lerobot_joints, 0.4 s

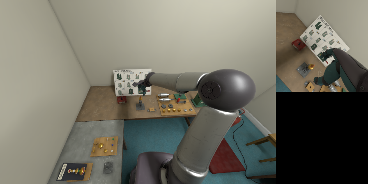R joints 8 25 33 100 -22 23 9, 561 200 1074, 1 0 -100, 89 46 0, 70, tips 15 4 124, 24 89 125, 6 89 125, -10 40 66, -21 39 60. Torso joints 724. Base. Camera 22 164 1612, 70 9 -71, 13 -99 0
{"j1.pos": 7.7, "j2.pos": 24.6, "j3.pos": 33.1, "j4.pos": 100.1, "j5.pos": -21.9, "j6.pos": 22.6, "j7.pos": 8.8, "grip.pos": 73, "thumb_x.pos": 15.3, "thumb_y.pos": 4.4, "thumb_z.pos": 124.0, "index_x.pos": 23.9, "index_y.pos": 89.1, "index_z.pos": 125.4, "middle_x.pos": 6.2, "middle_y.pos": 89.4, "middle_z.pos": 124.8, "ring_x.pos": -9.8, "ring_y.pos": 39.9, "ring_z.pos": 65.6, "little_x.pos": -21.5, "little_y.pos": 38.7, "little_z.pos": 59.8, "t1.pos": 724.4, "forward.pos": 0.0, "left.pos": 0.0, "turn_left.pos": 0.0}

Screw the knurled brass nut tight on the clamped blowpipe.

{"j1.pos": 8.7, "j2.pos": 23.7, "j3.pos": 33.9, "j4.pos": 100.8, "j5.pos": -21.0, "j6.pos": 23.0, "j7.pos": 8.1, "grip.pos": 72, "thumb_x.pos": 15.3, "thumb_y.pos": 4.5, "thumb_z.pos": 124.1, "index_x.pos": 24.2, "index_y.pos": 88.9, "index_z.pos": 125.1, "middle_x.pos": 6.2, "middle_y.pos": 89.6, "middle_z.pos": 124.8, "ring_x.pos": -9.9, "ring_y.pos": 39.9, "ring_z.pos": 65.2, "little_x.pos": -21.2, "little_y.pos": 38.7, "little_z.pos": 59.9, "t1.pos": 724.3, "forward.pos": -0.1, "left.pos": 0.0, "turn_left.pos": 0.0}
